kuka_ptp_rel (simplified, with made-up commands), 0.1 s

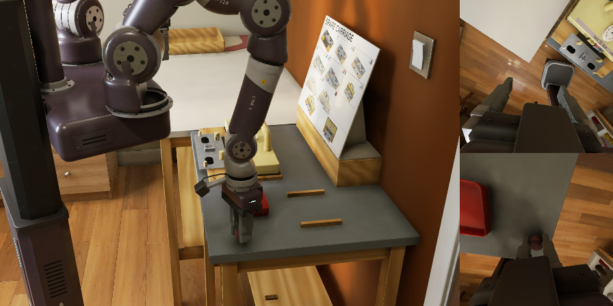R joints 29 34 65 98 0 -17 -26, 235 -286 28, 0 0 -100, -5 -100 0, 26. L joints 32 7 31 109 0 34 -32, 335 360 280, 0 0 -100, 0 -100 0, 94. Torso joints 825. Base. Camera -260 -1066 688, 46 77 -45, 85 -52 -1

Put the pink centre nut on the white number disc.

R: PTP_REL {A1 -3.64, A2 -1.73, A3 -0.72, A4 1.45, A5 0.08, A6 0.95, A7 -1.85}
R: GRIP(20.3)
